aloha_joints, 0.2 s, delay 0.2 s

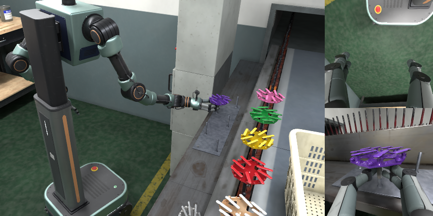R joints 13 11 54 83 53 29, 580 -530 878, 56 -83 0, -83 -56 0, 9, tips 0 -12 145, 12 13 146, -12 13 146. L joints -46 8 94 1 -42 4, 99 302 619, 10 7 -99, -99 3 -10, 126, tips 0 75 146, 12 -74 147, -12 -74 147. Torso joints 778. Base. Camera -669 -1292 1714, 62 59 -52, 70 -72 3
[-0.805, 0.145, 1.638, 0.025, -0.736, 0.064, 1.00, 0.000, 0.075, 0.146, 0.012, -0.074, 0.147, -0.012, -0.074, 0.147, 0.229, 0.186, 0.936, 1.440, 0.922, 0.512, 0.07, 0.000, -0.012, 0.145, 0.012, 0.013, 0.146, -0.012, 0.013, 0.146, 0.778, 0.000, 0.000, 0.000]

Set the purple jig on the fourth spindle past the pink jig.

[-0.805, 0.145, 1.637, 0.025, -0.735, 0.064, 1.00, 0.000, 0.075, 0.146, 0.012, -0.074, 0.147, -0.012, -0.074, 0.147, 0.189, 0.198, 1.061, 1.519, 0.915, 0.405, 0.00, 0.000, 0.001, 0.139, 0.012, 0.002, 0.141, -0.012, 0.003, 0.142, 0.778, 0.000, 0.000, 0.000]
